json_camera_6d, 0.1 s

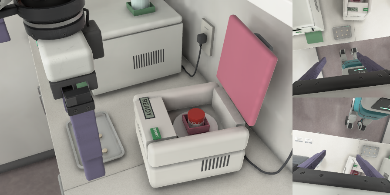R -91 50 454, 4 77 64, -37 -58 72, 128. L -318 -166 705, 4 77 64, 37 58 -72, 128. Camera 720, -4 -77 -64
{"right": {"position": [-0.091, 0.050, 0.454], "rotation": [-0.929, 0.265, -0.260, -0.369, -0.584, 0.723], "gripper": 0.128}, "left": {"position": [-0.318, -0.166, 0.705], "rotation": [0.928, -0.265, 0.261, 0.370, 0.583, -0.723], "gripper": 0.128}}

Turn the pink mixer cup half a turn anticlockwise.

{"right": {"position": [-0.091, 0.050, 0.454], "rotation": [-0.929, 0.265, -0.260, -0.369, -0.584, 0.723], "gripper": 0.114}, "left": {"position": [-0.318, -0.166, 0.705], "rotation": [0.928, -0.265, 0.261, 0.370, 0.583, -0.723], "gripper": 0.128}}
